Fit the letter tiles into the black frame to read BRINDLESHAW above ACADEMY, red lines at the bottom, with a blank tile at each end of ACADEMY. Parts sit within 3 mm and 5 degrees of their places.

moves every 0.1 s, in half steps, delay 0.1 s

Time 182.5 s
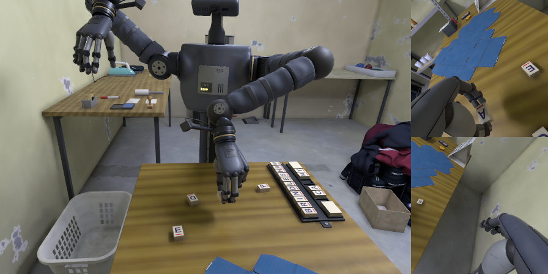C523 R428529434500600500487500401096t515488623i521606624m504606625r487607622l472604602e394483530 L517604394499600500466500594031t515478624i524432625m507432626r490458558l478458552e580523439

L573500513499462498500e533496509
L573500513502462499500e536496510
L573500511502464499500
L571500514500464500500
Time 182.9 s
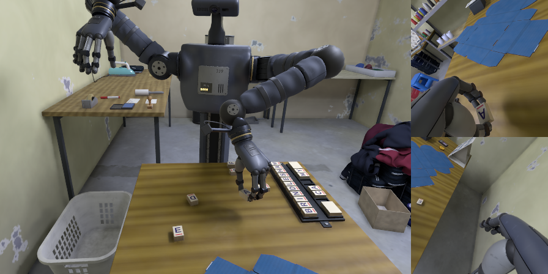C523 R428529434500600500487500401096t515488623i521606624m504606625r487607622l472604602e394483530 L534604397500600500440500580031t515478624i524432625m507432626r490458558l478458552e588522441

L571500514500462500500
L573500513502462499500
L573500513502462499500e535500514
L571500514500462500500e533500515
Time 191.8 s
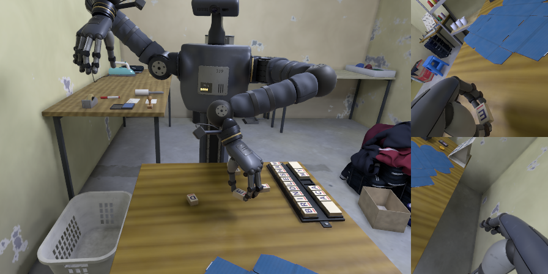C523 R428529434500600500487500401096t515488623i521606624m504606625r487607622l472604602e394483530 L530604398499600499425500566031t515479624i524433626m506433626r490458558l478459552e583535438

L592500557502462499500
L592502557502462499500
L592502557502462499500e564488529
L592502557502462499500e561478532
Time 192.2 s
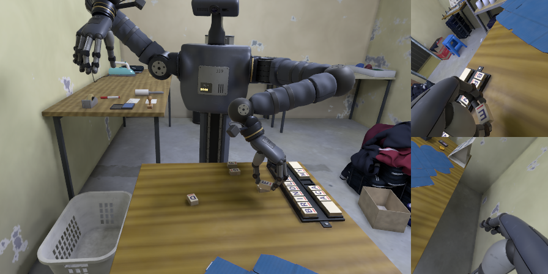C523 R429529434500600500487500401096t515488623i521606624m504606625r487607622l472604602e394483530 L550604410499600499410500543031t515479624i524433626m506433626r490458558l478459552e599535443

L592500557502462499500e563488538
L592500557502464499500t502491499
L591502555502464499500
L584508552502466499500
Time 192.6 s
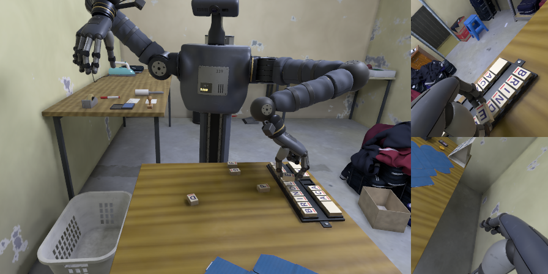C523 R428529434500600500487500401096t515488623i521606624m504606625r487607622l472604602e394483530 L570604423499600499401500516031t516479625i524433626m506433626r490458558l478459552e614533452

L573514545502470499500
L556516536502476499500
L542516527501482497500
L527514515499490498500
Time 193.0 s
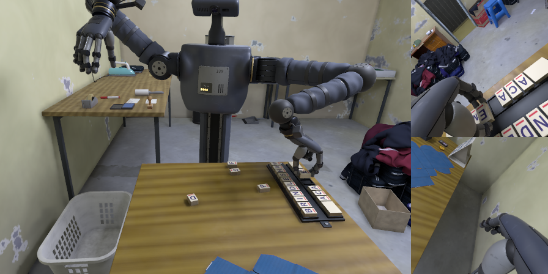C523 R429529434500600500487500401096t515488623i521606624m504606625r487607622l472604602e394483530 L585607432500600500400500495031t516479625i524433626m506433626r490458558l478459552e627536463

L514512508500494500500
L506508504
hold
hold
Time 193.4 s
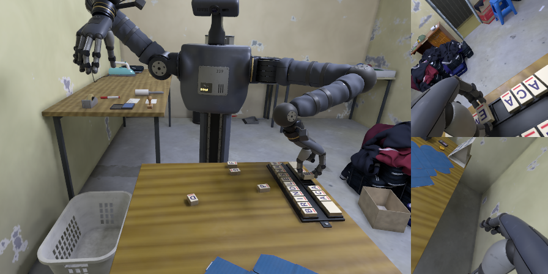C523 R429529434500600500487500401096t515488623i521606624m504606625r487607622l472604602e394483530 L588610434500600500400500491031t516479625i524433626m506433626r490458558l478459552e629537465

hold
L501504502500506500500
L501510502500508500500t500491498
L501514502500506500500e497498497
L500514500
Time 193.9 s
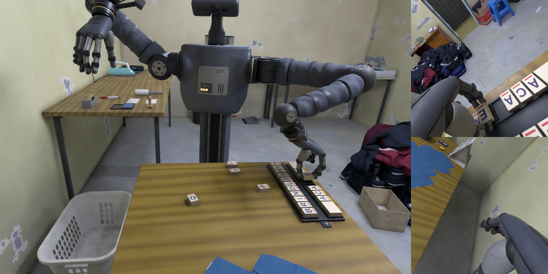C523 R429529434500600500487500401096t515488623i521606624m504606625r487607622l472604602e394483530 L588611434500600500400500494031t516479625i524433626m506433626r490458558l478459552e630537466

L500512500
L500512500
L500510500
L503506501
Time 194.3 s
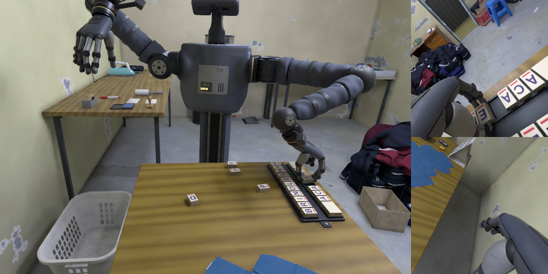C523 R428529434500600500487500401096t515488623i521606624m504606625r487607622l472604602e394482530 L588614434500600500400500495031t516479624i524433626m506433626r490458558l478459552e629538465

L501506502
L500506500
hold
hold
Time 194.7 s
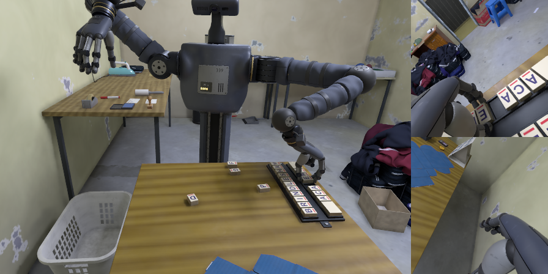C523 R428529434500600500487500401096t515488623i521606624m504606625r487607622l472604602e394482530 L588614434501600500400501495031t516479624i524433625m506434625r490458558l478459552e629538465

L500504500t500495500i500502500m500501500
Lt500499500i500501500m500501500
L500502500t500501500i500498500m500498500
Lt500502500i500497500m500497501
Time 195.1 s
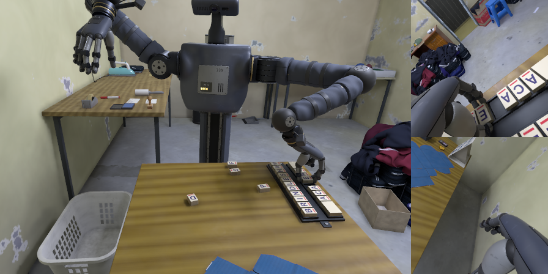C523 R428529434500600500487500401096t515488623i521606624m504606625r487607622l472604602e394482530 L588614434501600500400501495032t516481625i524433626m506434625r490458558l478459552e629538465

L500496500t500503500i500496500m500495501
L498490501t500507500i500490500m500488501r500500502l500500502
L493478498500502500500t500507500i500489500m500487500r500501504l500500503
L483470496500506500500t499504500m500491500l500501503
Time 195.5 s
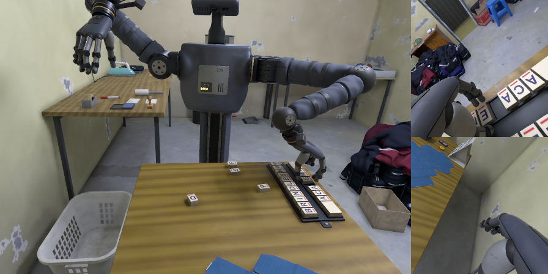C523 R429529434500600500487500401096t515488623i521606624m504606625r487607622l472604602e394482530 L588612434500600500400500495046t516486625i524425626m506425625r490458559l478459553e629537465

L464468490500514500500r500500504l500500503
L447470484500520500500t499499500r500499503l500500502
L430480479500526500500r500500502e455484455
L418492475500530500500r500500502l500500501e442488447
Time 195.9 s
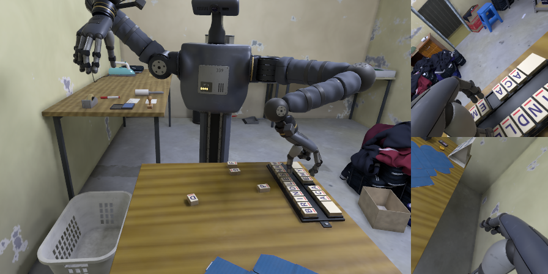C523 R429529434500600500487500401096t515488623i521606624m504606625r487607622l472604602e394482530 L579606432500600500400500507054t515488625i524419626m506419625r490458563l478459557e625535461

L410498472500532500500e430496445
L407500473500534500500r500500501l501500501e427496448
L407500473500534500500r500501501e429492454
L407500473501534502500l501501501
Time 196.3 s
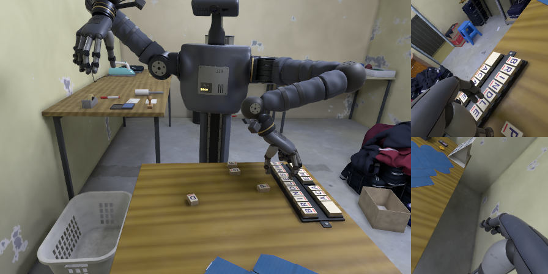C523 R428529434500600500487500401096t515488623i521606624m504606625r487607622l472604602e394483530 L559605426501600500405500532053t515487625i524419626m506419625r490459565l478460558e610533449

L406500471499536503500r500501501
L406500471498536501500
L408500472500534500500l500501501
L407500473500534500500e430492479
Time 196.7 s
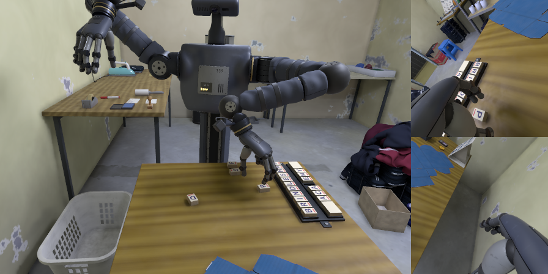C523 R429529434500600500487500401096t515488623i521606624m504606625r487607622l472604602e394483530 L538605419501600500417500556053t515487625i524419626m506419625r490460566l479461559e594533441

L407500473498534501500e432494483
L407500473498534501500e433498487
L408502472501534502500e434500490
L410504472501534502500e438504494
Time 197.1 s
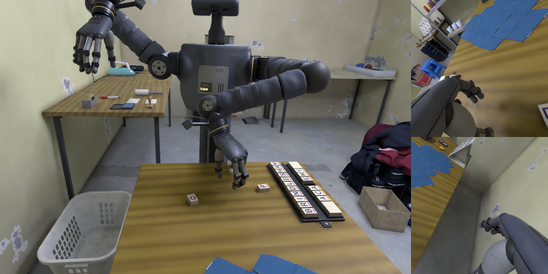C523 R428529434500600500487500401096t515488623i521606624m504606625r487607622l472604602e394483530 L517605413501600500435500576053t515487625i524419626m506419625r490460566l478461560e578532437

L415508474498532501500e441504497
L425514477498528501500
L440516482499522503500
L457516488499516503500
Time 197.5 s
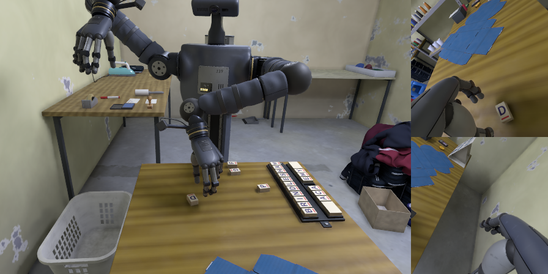C523 R428529434500600500487500401096t515488623i521606624m504606625r487607622l472604602e394483530 L499608407501600500454500589053t515487625i524419626m506419625r490460566l478461560e565534436

L476514492500510500500
L488512496500506500500
hold
L498502501
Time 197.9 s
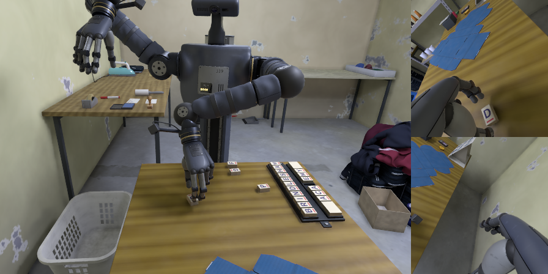C523 R428529434500600500487500401096t515488623i521606624m504606625r487607622l472604602e394483530 L494611406500600500460500592053t515487625i524419626m506419625r490460566l478461560e560536436

hold
hold
L502510499t500496500i499504500m500504500
L502522499t500495500i499505500m500505500
L502524499i500505500m500505500
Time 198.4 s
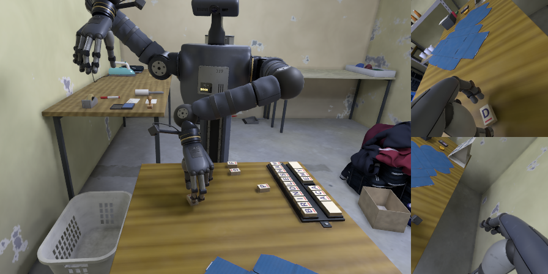C523 R428529434500600500487500401096t515488623i521606624m504606625r487607622l472604602e394483530 L494612406500600500460500592049t515486625i524421626m506421625r490460566l478461560e560537436

L499520498t500496500i500506500m500505500
L499512498t500495500i500506500m500505500
L500506500t500495500i500506500m500505500
Lt500494500i500506500m500505500
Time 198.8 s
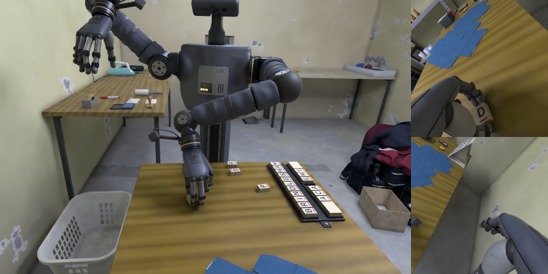C523 R428529434500600500487500401096t515488623i521606624m504606625r487607622l472604602e394483530 L494616406500600500460500592037t515480625i524428626m506427625r490460566l478461560e559540436

Lt500494500i500506500m500505500
L501496502t500499500i500501500m500505500
L501490502t500494499i500503499m500502499
L504478500500502500500t501489497i499505498m500503498r500500497l501499498e506480500
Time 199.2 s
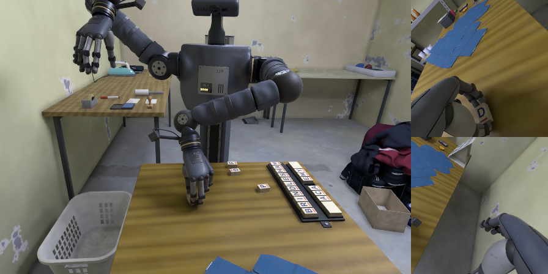C523 R428529434500600500487500401096t515488623i521606624m504606625r487607622l472604602e394483530 L494616406500600500460500592032t515479625i524431626m506431626r490460566l478461560e559540436

L513468501500508500500
L526466505500514500500i499506499m500504499r500500497l501500497
L536468510500520500500r500500497l500500498
L549472511500528500500r500500497l500500498
